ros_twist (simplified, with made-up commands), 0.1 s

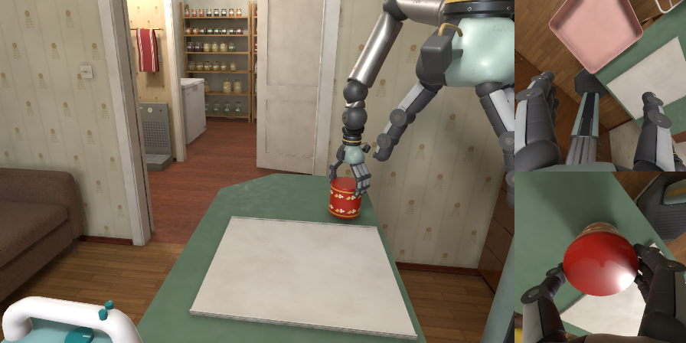R 28 -573 114, 0 -1 -100, -1 100 -1, 99, tips 0 -58 145, 23 54 147, 0 59 146, -23 54 147. L 554 -85 441, 0 0 -100, 0 -100 0, 126, tips 0 76 145, 23 -74 147, 0 -74 147, -23 -74 147. Base. Camera 932 54 564, -59 -73 -36, -78 63 0

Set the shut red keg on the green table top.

right_twist: {linear: {x: -0.003, y: 0.001, z: -0.031}, angular: {x: 0.00, y: 0.00, z: 0.00}}
right_gripper: {position: 0.085}
right_thumb: {thumb_x: 0.000, thumb_y: 0.000, thumb_z: 0.000}
right_index: {index_x: 0.000, index_y: 0.000, index_z: 0.000}
right_middle: {middle_x: 0.000, middle_y: 0.000, middle_z: 0.000}
right_ring: {ring_x: 0.000, ring_y: 0.000, ring_z: 0.000}
left_twist: {linear: {x: 0.000, y: 0.000, z: 0.000}, angular: {x: 0.00, y: 0.00, z: 0.00}}
left_gripper: {position: 0.126}
left_thumb: {thumb_x: 0.000, thumb_y: 0.000, thumb_z: 0.000}
left_index: {index_x: 0.000, index_y: 0.000, index_z: 0.000}
left_middle: {middle_x: 0.000, middle_y: 0.000, middle_z: 0.000}
left_ring: {ring_x: 0.000, ring_y: 0.000, ring_z: 0.000}
cmd_vel: {linear: {x: 0.000, y: 0.000}, angular: {z: 0.00}}
